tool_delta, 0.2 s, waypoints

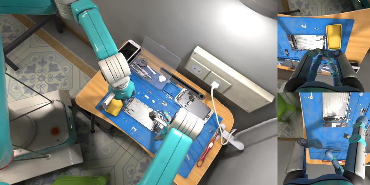R 142 704 105, 0 100 0, 99 0 16, 16, tips 0 -15 111, 93 0 111, 0 14 111, -95 0 110. L -20 685 246, 11 99 -3, -98 10 -17, 3, tips 0 8 123, 8 0 123, 0 -8 123, -9 0 123. Base. Camera 785, 4 93 36, 100 -5 0

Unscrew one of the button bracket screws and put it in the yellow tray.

R500500500500500500501i503500496m500500500r499500499 L501498499500500551497t500490494i483502490m501515491r518502489 B500500500
